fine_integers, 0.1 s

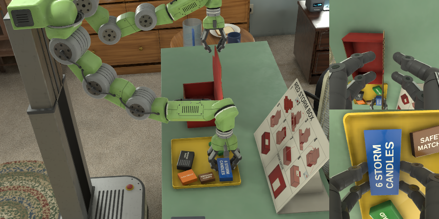R 605 -370 24, 0 0 -100, -100 1 0, 43, tips 18 -30 146, 18 30 146, -18 30 146, -18 -29 147. L 623 150 238, -1 -19 -98, 100 2 -1, 26, tips 18 21 147, 18 -22 147, -18 -21 146, -18 21 147. Base. Camera 453 -1561 1172, -4 81 -59, 100 -1 -8
60492,-37044,2401,22129,-22262,-19,4322,1801,-2955,14636,1842,2967,14643,-1842,2980,14644,-1842,-2943,14654,62318,15021,23794,21039,21472,-2176,2640,1846,2086,14658,1842,-2154,14684,-1842,-2095,14637,-1842,2075,14684,0,0,0

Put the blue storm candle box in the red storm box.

60431,-36889,4875,21715,-22721,-48,2857,1802,-2041,14429,1842,1720,14378,-1842,1728,14381,-1842,-1682,14387,62315,15038,23789,21040,21474,-2175,2601,1850,2065,14651,1842,-2125,14675,-1842,-2063,14713,-1842,2104,14692,0,4,0
